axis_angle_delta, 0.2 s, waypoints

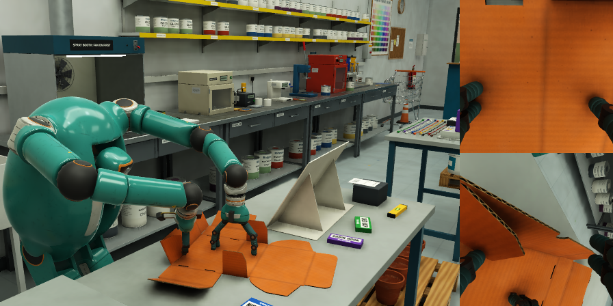R 406 -41 874, -38 58 -72, -40 60 69, 108, tips 0 -63 146, 12 63 147, -12 63 147. L 555 26 818, 0 0 -100, 100 -1 0, 111, tips 0 64 145, 12 -62 146, -12 -66 147. Base. Camera 990 -1254 1438, -33 92 -23, 94 34 1

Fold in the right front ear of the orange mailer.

right position: 1.9 -1.0 -0.1; rotation: 0.00 0.03 -1.00 9.0; gripper: 10.9; thumb: 0.0 -0.1 0.0; index: 0.0 -0.1 0.0; middle: 0.0 -0.1 0.0
left position: -0.4 0.1 -1.8; rotation: 0.98 0.17 -0.11 0.4; gripper: 9.6; thumb: 0.0 -0.4 0.1; index: 0.0 0.2 0.1; middle: 0.0 0.2 0.1
base: 0.0 0.0 0.0
